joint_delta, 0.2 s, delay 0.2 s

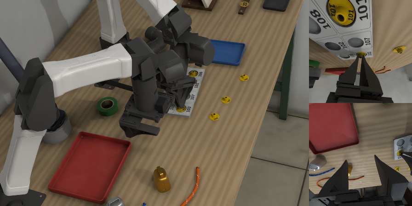R joints 50 30 70 81 87 50, 269 9 107, -5 1 -100, 1 100 1, 75. L joints 14 3 126 46 59 -93, 326 182 22, -5 -52 -85, 95 -29 12, 10. Camera 763 -757 1083, -34 62 -71, 92 37 -12

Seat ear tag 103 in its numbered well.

L500502500500500500515
